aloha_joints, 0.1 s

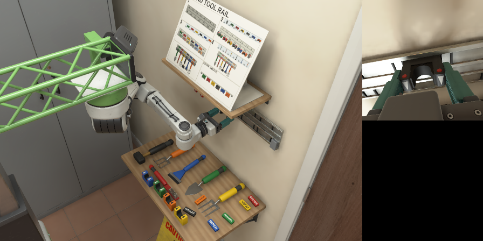R joints -57 74 120 135 41 -88 81, 838 -27 397, 99 2 14, -2 100 0, 69. Torso joints 595. Base. Camera 55 -841 1375, 41 61 -68, 83 -56 0
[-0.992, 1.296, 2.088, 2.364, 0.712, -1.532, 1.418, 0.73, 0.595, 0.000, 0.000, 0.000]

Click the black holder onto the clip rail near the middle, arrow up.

[-0.992, 1.296, 2.089, 2.363, 0.712, -1.531, 1.417, 0.87, 0.595, 0.000, 0.000, 0.000]
